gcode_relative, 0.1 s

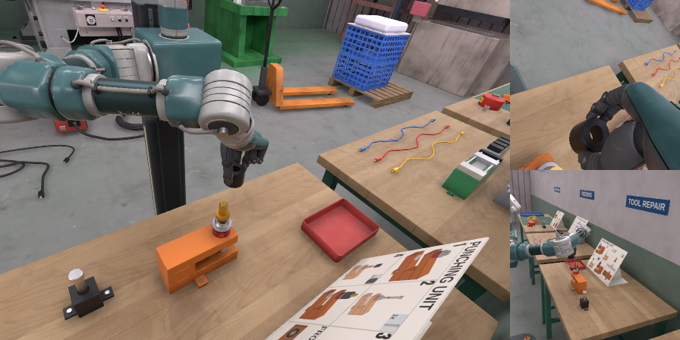R 467 -47 233, 1 -2 -100, -54 84 -2, 36, tips 14 21 124, 24 72 126, 6 72 125, -10 43 56, -22 42 51. Base. Camera 832 -311 593, -60 52 -61, 57 81 14

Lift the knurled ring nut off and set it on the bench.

G91 G1 X-11.2 Y13.9 Z-13.8 A-0.2 B-0.1 C-8.4 S20.6
